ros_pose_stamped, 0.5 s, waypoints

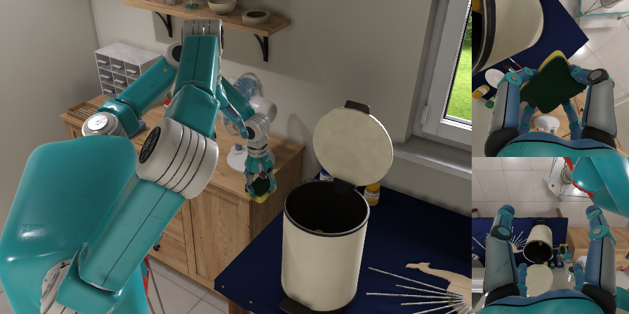R 290 11 1491, 0 0 -100, 0 100 0, 126, tips 0 -73 123, 72 0 123, 0 72 123, -72 0 123. L 463 341 1088, 7 -2 -100, -73 -68 -4, 66, tips 0 42 123, 31 0 124, 0 -38 124, -30 0 124. Camera 225 -846 2023, 11 82 -56, 99 -15 -3
right_pose: {position: {x: 0.2900, y: 0.0114, z: 1.4908}, orientation: {x: 0.000, y: -1.000, z: 0.000, w: 0.001}}
right_gripper: {position: 0.1261}
right_thumb: {thumb_x: 0.0000, thumb_y: -0.0725, thumb_z: 0.1232}
right_index: {index_x: 0.0724, index_y: 0.0000, index_z: 0.1233}
right_middle: {middle_x: 0.0000, middle_y: 0.0724, middle_z: 0.1233}
right_ring: {ring_x: -0.0724, ring_y: 0.0000, ring_z: 0.1233}
left_pose: {position: {x: 0.4625, y: 0.3410, z: 1.0883}, orientation: {x: -0.916, y: 0.400, z: -0.034, w: 0.005}}
left_gripper: {position: 0.0665}
left_thumb: {thumb_x: 0.0000, thumb_y: 0.0422, thumb_z: 0.1233}
left_index: {index_x: 0.0310, index_y: 0.0000, index_z: 0.1238}
left_middle: {middle_x: 0.0000, middle_y: -0.0377, middle_z: 0.1240}
left_ring: {ring_x: -0.0301, ring_y: 0.0000, ring_z: 0.1240}

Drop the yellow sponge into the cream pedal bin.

right_pose: {position: {x: 0.2904, y: 0.0109, z: 1.4907}, orientation: {x: 0.000, y: -1.000, z: 0.000, w: 0.000}}
left_pose: {position: {x: 0.5351, y: 0.2964, z: 1.1559}, orientation: {x: -0.933, y: 0.357, z: -0.051, w: 0.013}}
left_gripper: {position: 0.0472}
left_thumb: {thumb_x: 0.0000, thumb_y: 0.0342, thumb_z: 0.1224}
left_index: {index_x: 0.0234, index_y: 0.0000, index_z: 0.1213}
left_middle: {middle_x: 0.0000, middle_y: -0.0271, middle_z: 0.1213}
left_ring: {ring_x: -0.0224, ring_y: 0.0000, ring_z: 0.1215}
